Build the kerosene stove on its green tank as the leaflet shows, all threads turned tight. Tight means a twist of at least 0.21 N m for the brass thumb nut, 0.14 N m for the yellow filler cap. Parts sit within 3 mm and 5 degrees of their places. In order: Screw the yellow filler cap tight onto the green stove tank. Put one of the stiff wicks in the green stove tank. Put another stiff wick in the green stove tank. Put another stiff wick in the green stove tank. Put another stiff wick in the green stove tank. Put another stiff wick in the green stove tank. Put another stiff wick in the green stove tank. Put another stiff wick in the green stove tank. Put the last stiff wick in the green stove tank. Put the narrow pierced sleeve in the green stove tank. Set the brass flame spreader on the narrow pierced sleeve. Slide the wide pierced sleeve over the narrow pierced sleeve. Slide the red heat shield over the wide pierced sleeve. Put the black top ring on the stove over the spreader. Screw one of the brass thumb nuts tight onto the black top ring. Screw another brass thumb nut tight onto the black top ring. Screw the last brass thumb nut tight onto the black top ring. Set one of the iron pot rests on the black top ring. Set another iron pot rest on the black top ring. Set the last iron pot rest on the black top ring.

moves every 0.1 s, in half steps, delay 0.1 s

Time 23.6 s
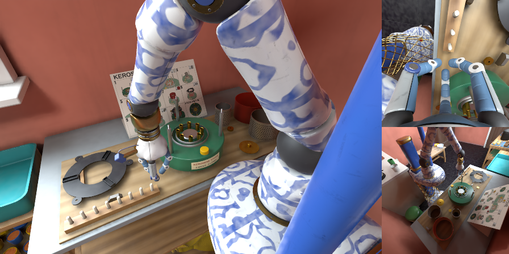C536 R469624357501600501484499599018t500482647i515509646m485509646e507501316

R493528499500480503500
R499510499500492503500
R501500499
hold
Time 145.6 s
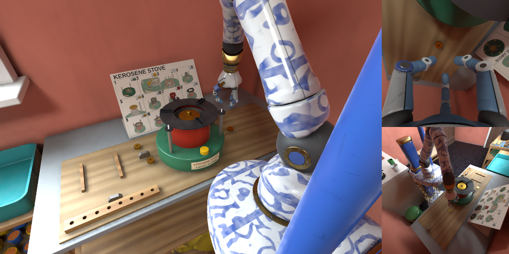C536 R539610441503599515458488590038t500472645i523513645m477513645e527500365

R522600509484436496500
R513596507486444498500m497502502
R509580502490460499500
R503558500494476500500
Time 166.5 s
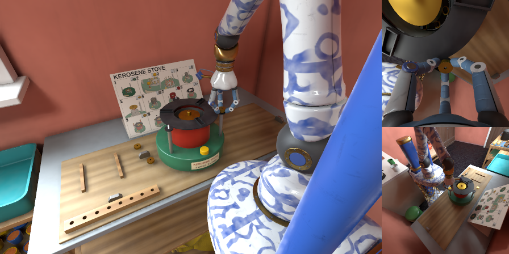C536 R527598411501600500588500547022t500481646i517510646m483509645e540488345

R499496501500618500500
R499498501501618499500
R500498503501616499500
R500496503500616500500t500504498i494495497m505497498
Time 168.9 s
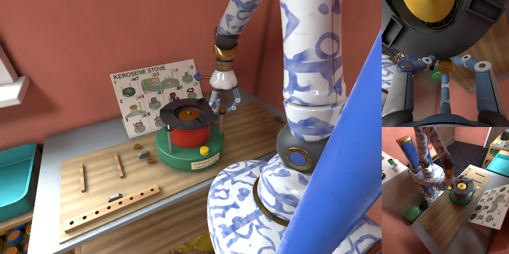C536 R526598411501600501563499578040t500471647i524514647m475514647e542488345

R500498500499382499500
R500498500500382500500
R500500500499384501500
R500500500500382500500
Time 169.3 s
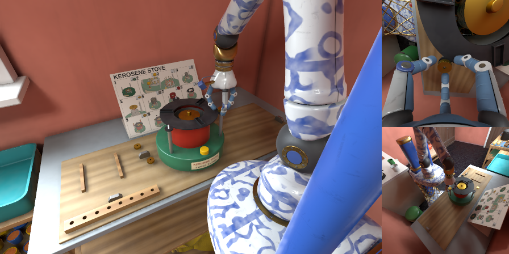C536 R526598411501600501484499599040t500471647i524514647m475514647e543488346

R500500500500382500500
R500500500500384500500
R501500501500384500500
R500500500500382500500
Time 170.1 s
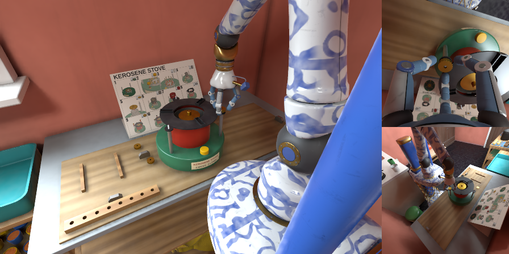C536 R526598411500600500404500473040t500471647i524514647m475514647e546488347

R500500500500382500500
R500500500500382500500t500505500i496497500m504498500
R500500500500382500500t500510500i491495500m509495500
R500498500500404500500t500505500i497498500m503498500
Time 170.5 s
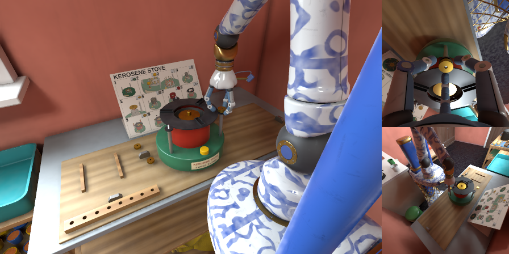C536 R526598411500600499456499410039t500472647i524514647m476514647e548488348

R500498500501448501500t500504499i493496498m506496498
R500500500t500503500i499500500m503499500
Rt500504500i499499500m504498500
Rt500504501m499501501
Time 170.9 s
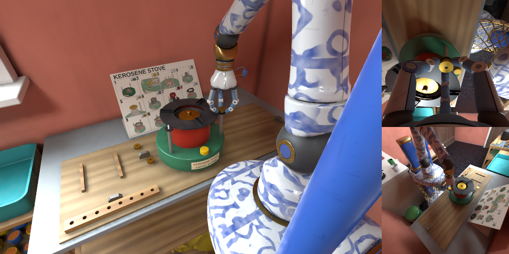C536 R526598411499600500499500400026t500479646i519511647m482510646e549488348

R500500500500522500500t500502499i495497498m503498498
R500500500500566500500t500505497i489493495m509495495
R500500500499602499500t500509495i484491492m514492493
R500500500499616499500t500508496i486493494m511494495
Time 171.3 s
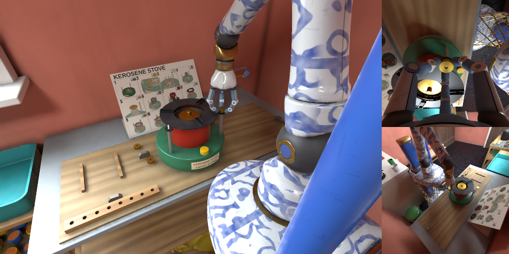C536 R526598411499600500479500402023t500481646i519510647m483509646e548488348

R500498500500618500500t500509496i485493493m511495495
R501498499500618500500
R499498499500616500500
R499498499500616500500i485494493
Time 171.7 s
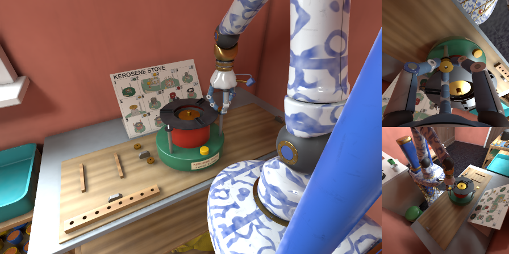C536 R526598412500600500413500450022t500481646i518510646m484508645e547488348

R499498499500618500500
R499500499500618500500
R497500500500618500500e487500496
R497498500500618500500
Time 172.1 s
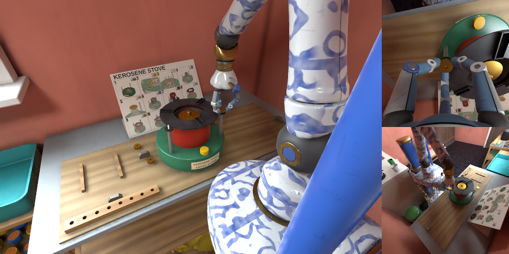C536 R527598411500600500405500532022t500481646i518509646m484508645e546488347

R497498500500618500500
R497498500500618500500
R497498500500618500500
R496498502501618501500
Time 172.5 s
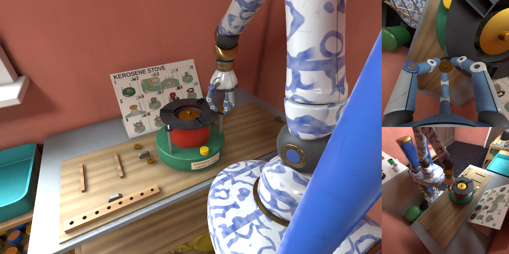C536 R527598411501600500460500592022t500481646i517510646m483508646e544488346

R496498502501618501500
R496498502501618501500
R497498503500616500500t500510495i488493493m513497494
R497498503500618500500
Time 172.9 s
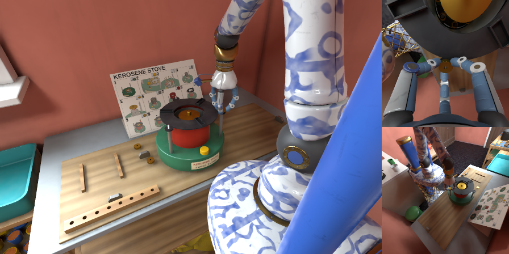C536 R527598411500600500542500591022t500481646i516510646m483508646e543488346

R497498503500618500500e483502495
R499498504500618500500
R499498504501616499500
R500498503503618500500
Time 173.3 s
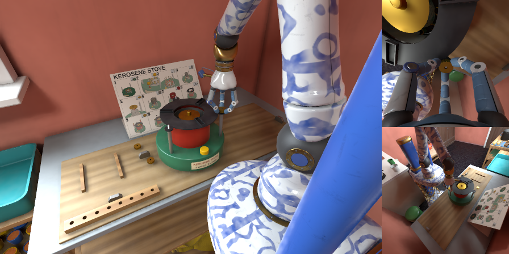C536 R526598411501600500596499529022t500482646i517510646m483509646e539488345

R500498503503618500500
R500498503500618500500
R500498503500616500500t500505498i492496497m507497497
R500498503500618500500t500501500i499500500m501500500
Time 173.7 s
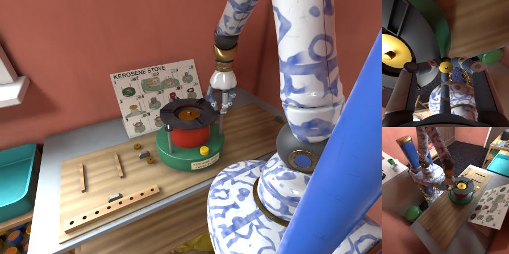C536 R526598411501600500585499448022t500482646i518510646m484509646e537489345

R501498501500596500500t500499500i501500500m499500500e478504494
R501498501500552500500t500498500i501501500m498501500
Rt500498499i501501499
R500500500500502500500t500497500i502502500m498501500
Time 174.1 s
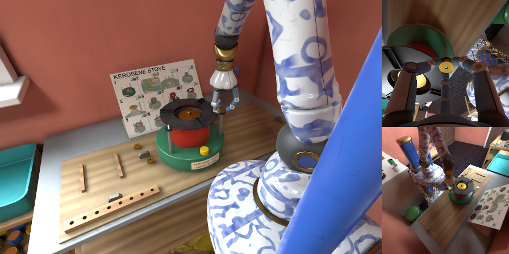C536 R526598412500600500537500407026t500480646i520511647m482510646e533490344

R500500500t500493500i505503500m495503500
Rm495503500
Rt500495501
R500500500500478500500m497502501
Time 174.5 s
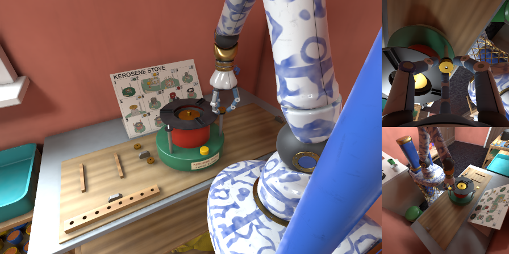C536 R526598412500600500536500407035t500474646i523514647m478512646e533490344

R500500500500436500500
R500500500500402500500t500499500
R501498499500386500500
R500498500500384500500
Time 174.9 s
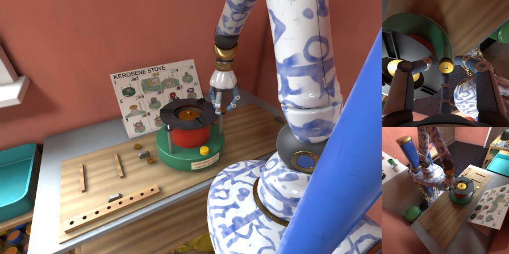C536 R526598412501600500569500428040t500472647i524514647m475514647e535489344

R500500500500386500500
R500500500500386500500
R500500500500386500500
R500500500500384500500
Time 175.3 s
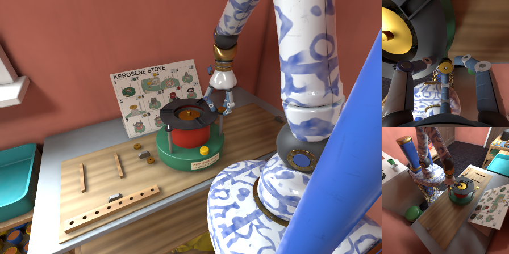C536 R526598411501600500600499502041t500471647i524514647m475514647e539489345

R500500500500384500500
R500498500499386501500
R501498501499386501500
R501500501500384500500
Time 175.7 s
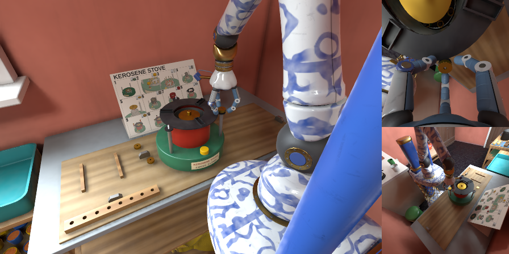C536 R526598411501600500566499575041t500471647i524514647m475514647e541488346

R500500500500384500500
R500500500500386500500
R500500500500386500500
R500500500500384500500
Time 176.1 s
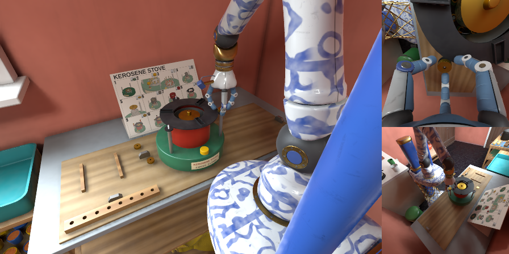C536 R526598412501600501490500600041t500471647i524514647m475514647e543488346

R500500500500384500500
R500500500500384500500
R500498500500386500500
R500498500500386500500
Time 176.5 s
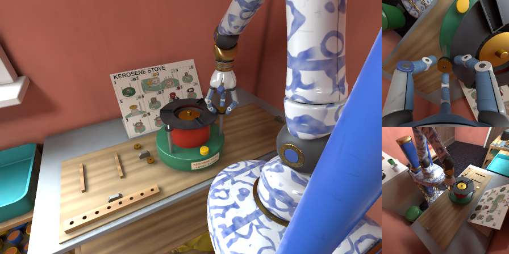C536 R526598412500600501420500560041t500471647i524514647m475514647e545488347

R500500500500384500500
R500500500500384500500
R500500500500384500500
R500500500500386500500t500505500i496497500m505497500
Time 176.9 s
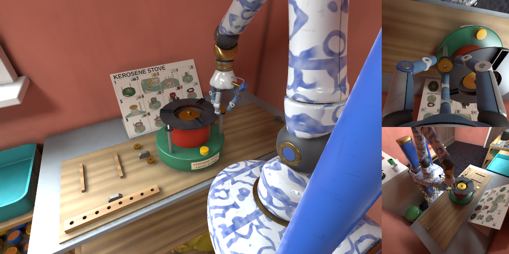C536 R526598411500600500402500482041t500471647i524514647m475514647e546488347

R500500500500386500500t500510500i491495500m510495500
R500498500500406500500t500507500i495497500m505497500
R501500499500448500500t500504499i494497498m506497498
R500500500t500505497i491494495m508495495
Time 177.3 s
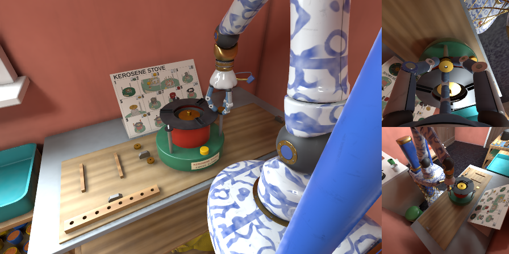C536 R526598411499600500443499418027t500479647i519512647m482511647e548488348

Rt500507496i489493494m510494494
Rt500505498i493495497m506496497
R500498500501520499500t500505498i492495496m506497497
R500498500500562500500i493495497m505497498
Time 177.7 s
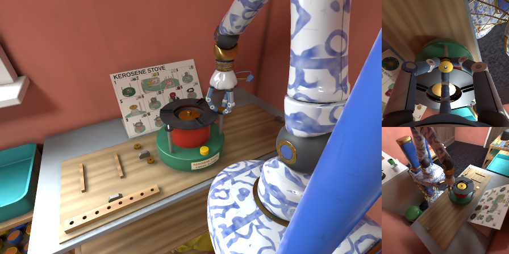C536 R526598411499600500449499414024t500480645i518511646m484509645e548488348

R501498501500598500500
R500498500500612500500i491496496m505496497
R500498500500612500500t500506497i490495495m507495496
R500498500500612500500t500508497i488495495m508494496
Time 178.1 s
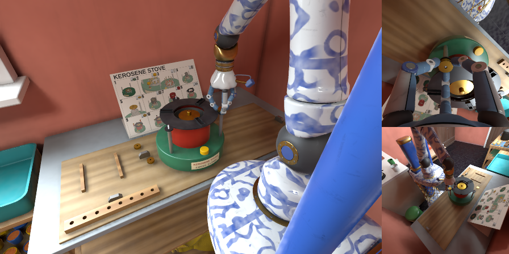C536 R526598411500600500410500457024t500479646i519510646m484510645e547488347

R500498500500612500500m509494495
R500498500500612500500
R499498501500614500500t500508496i489495495
R499498501500614500500
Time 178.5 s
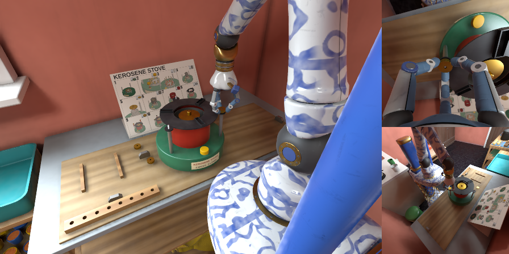C536 R526598411500600500406500534023t500479646i518510646m484509645e546488347

R500498500500612500500e488500495
R499498499500612500500
R497498500500612500500
R499498501501612501500
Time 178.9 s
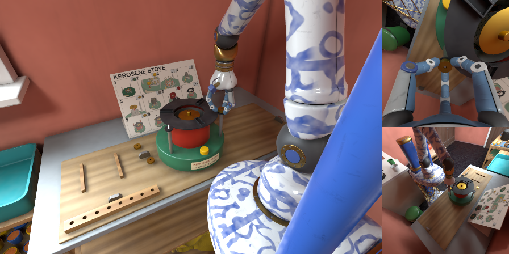C536 R527598411501600500460500592023t500479645i517509646m484509645e544488347

R500498500501614501500
R500498500500612500500i490498496m509492495
R499498499500614500500m508490495
R499498499500614500500m506487495
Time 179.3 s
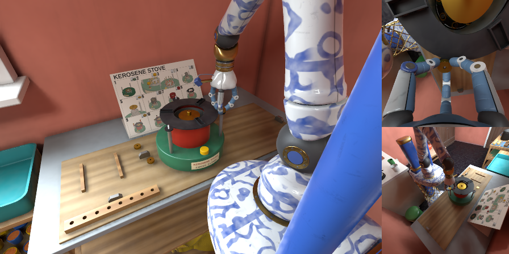C536 R527598412500600500539499592022t500480645i517508645m486512645e542488346

R499498499500594500500
R497498500500550500500t500508497i490499496m505484494
R497498500500516500500
hold
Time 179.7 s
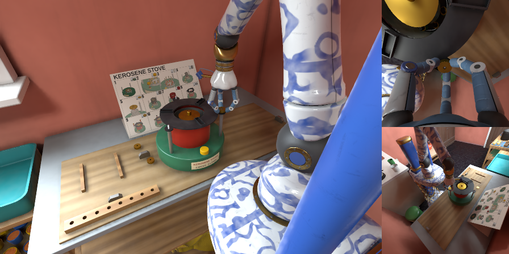C536 R527598412501600500584499554022t500480645i516509645m485512645e541488346

hold
R499498499500528500500t500511495i490496495m510483491
R499498499500556500500t500518491i480490488m519478484
R499498499500572500500t500522488i476488484m523476479e487502496
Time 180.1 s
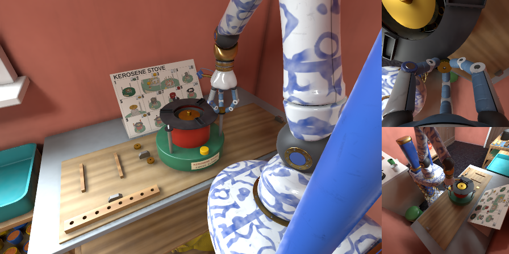C536 R527598412501600500589499546022t500480645i515510645m484511645e541488346

R499498499500568500500m523475479
R496498499500544500500i477489485
R496498499500518500500t500522488
Rm521473480
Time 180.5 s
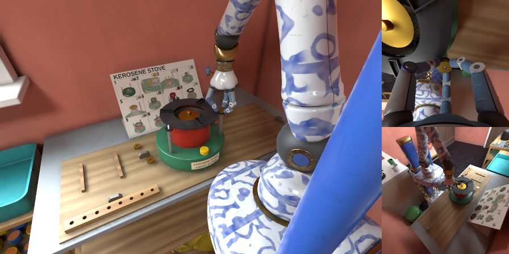C536 R527598411501600500600499504021t500480645i515508645m486512645e539489345

hold
R497498500500506500500t500523487i477491485m520472479
R497498500500524500500
R496498502500542500500
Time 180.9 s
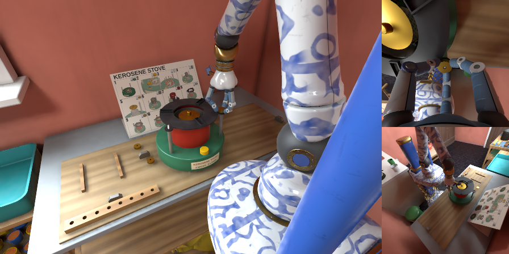C536 R527598411501600500600499500021t500480645i515508645m486512645e539489345

R496498502500534500500i477492486m520471479
hold
hold
R497496500t500517491i483493491m517477484
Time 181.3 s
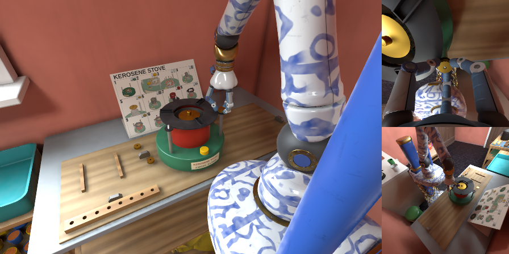C536 R527598411501600500598499482021t500480645i516508645m487513645e538489345

Rt500506497i494498497m506493496
Rt500499500i500501500m499500500
Ri500501500m498500500
Rt500498500i500501500m498499500
R499498501t500497500i501501500m498499500
Rt500496500i503501499m497500499
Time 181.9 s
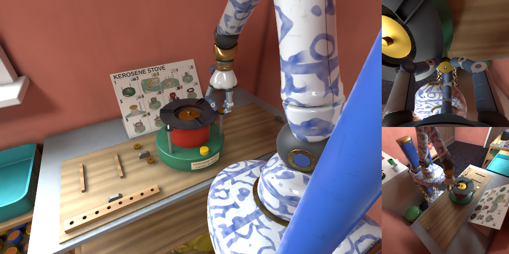C536 R527598411501600500598499482026t500479645i518510645m485516645e538489345

Rt500498500i503501499m496499499
Ri502501500
hold
R500496500m500500501
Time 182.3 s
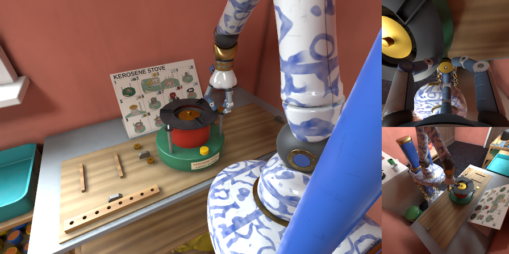C536 R526598412501600500598499482031t500476645i520511645m481515645e538489345

R501482499t500498501i502502501m498500501
R494468497500496500500t500496501i504503501m495500501
R466468490500480500500t500496501m495500501
R433476482500462500500t500497501i503502501m496500501
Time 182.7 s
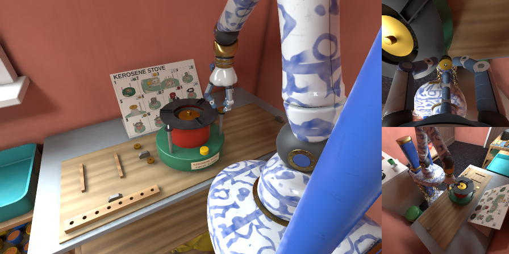C536 R526594411501600500598499482035t500474646i522513646m479515645e540488343

R407492474500446500500t500498501i502501501
R394502471500434500500m498500501
R387508470500422500500t500499500
R387510470499416501500m499500500
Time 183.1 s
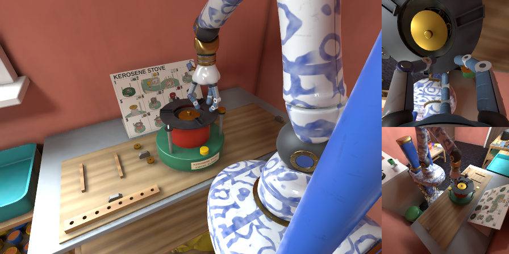C536 R509592406501600501598499518041t500471647i525514647m475515646e537488342

R387510467499410501500
R388510468500406503500
R387510470500404503500
R388510471499402501500
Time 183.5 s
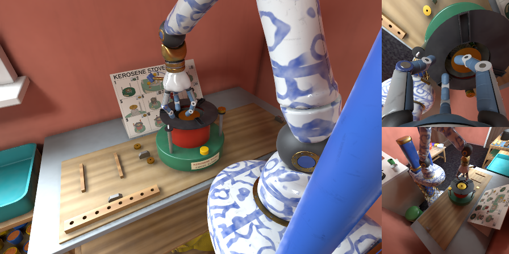C536 R485594400501600501568499574042t500471647i525514647m475515646e529491343

R388516471499400501500
R394528471500402503500
R414554478500404503500
R437582486500408503500
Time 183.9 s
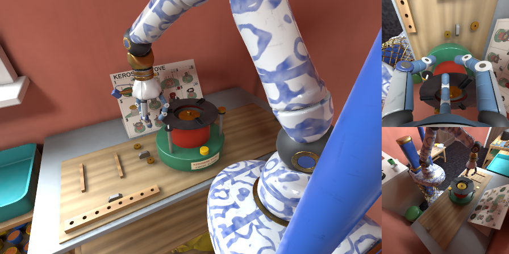C536 R462598393501600500504500600042t500471647i525514647m475515646e518497347

R469602496499412501500
R496612504500418500500
R515614508501428501500
R517612508500438503500
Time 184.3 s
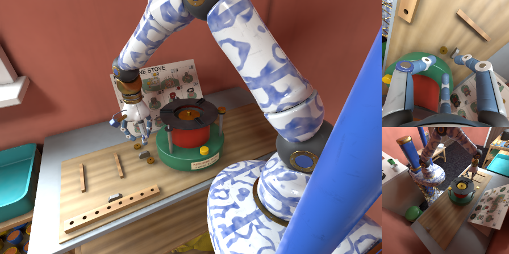C536 R454617391501600500443501582042t500471647i525514647m475515646e508506354

R516592506500454503500
R510568507500468500500
R506536503500484500500
hold
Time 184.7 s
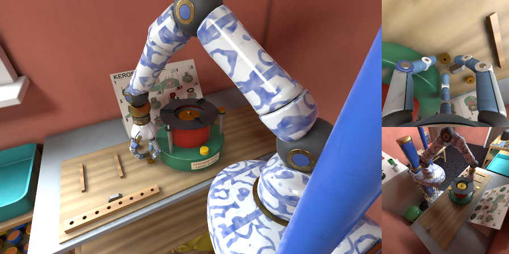C536 R457637392500600500418500558042t500470647i525514647m475515646e504514363

hold
hold
R501508501
R501518501t500503500i497498500m502499500
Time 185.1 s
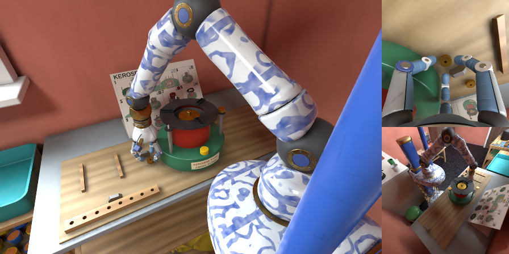C536 R457639392500600500417500556042t500470647i525514647m475515646e504515363

R500524500t500508500i492496500m507496500
R500522500t500512500i490494500m510494500
R500514500t500510500i495497500m510494500
Rt500505500i495497500m504497500
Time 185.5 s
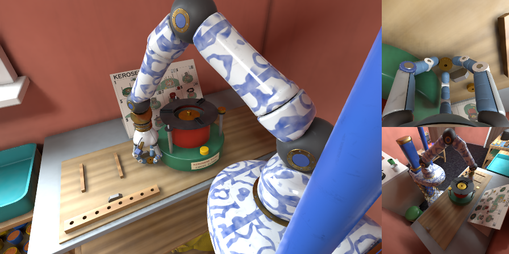C536 R457643392500600500417500556030t500477647i519511647m479512647e502517364

Ri496498498m502499499
Rt500505497i490495495m507496496
Rt500510495i486492493m512492493
Rt500511494i485492492m514491492
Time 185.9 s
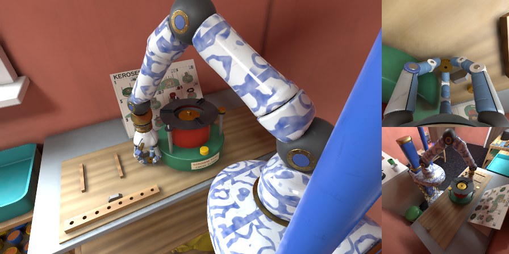C536 R457643393500600500417500556024t500481647i517510647m482511647e502518365

R499496499500498500500t500510495i486492493m514492493
R494476497500486500500
R490454493500470500500
R485432489500442500500
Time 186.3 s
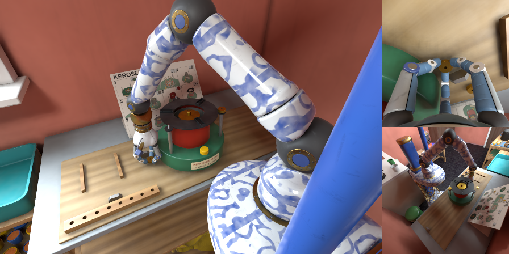C536 R456642392500600500415500552022t500482646i516509646m483510646e502517364

R484418488500418500500
R488416489500404500500
R495424490500402500500
R505430491500402500500
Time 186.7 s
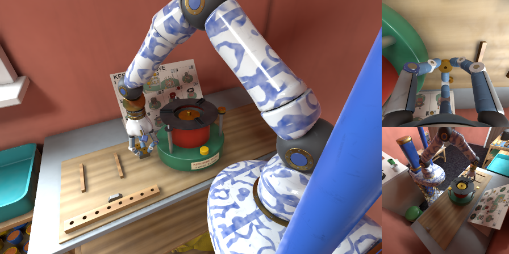C536 R453626390500600500400500502022t500482646i516509646m483510646e510509363

R511434491500402500500
R518438492499400499500
R525442493499400499500
R531444496500402500500
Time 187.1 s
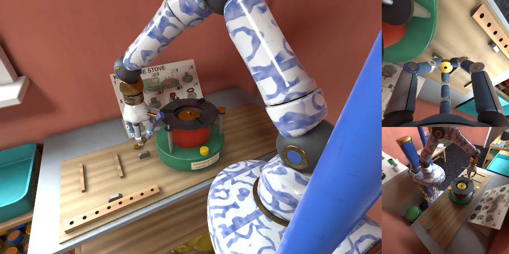C536 R455612388499600500423499436022t500482646i516509646m483510646e519503364

R535446494500402500500
R542448495499400499500
R549450496499400499500
R559450497500402500500
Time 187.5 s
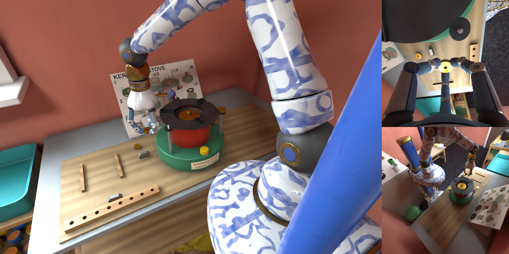C536 R462601387499600499483499401022t500482646i516509646m483510646e530498363

R566452498500406500500
R564458499500422497500
R552468499500442497500i486494493m514492493
R531482499499468499500
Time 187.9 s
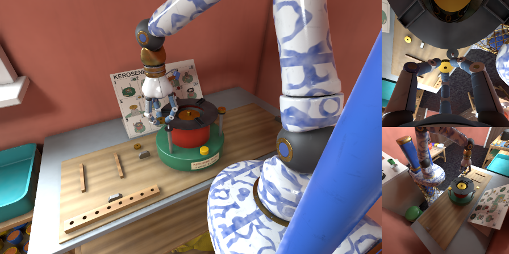C536 R475591387499600500546500411022t500482646i516509646m483510646e542491356

hold
hold
R499500501
hold
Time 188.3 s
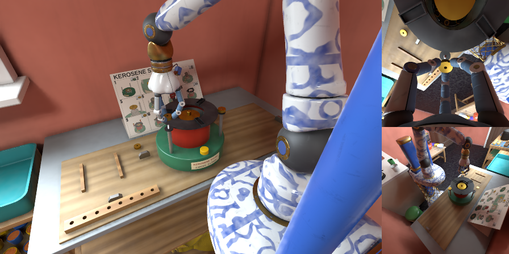C536 R479589387499600499558500419022t500482646i516510646m483510646e545490354

hold
R500510503
R499522504
R500528503
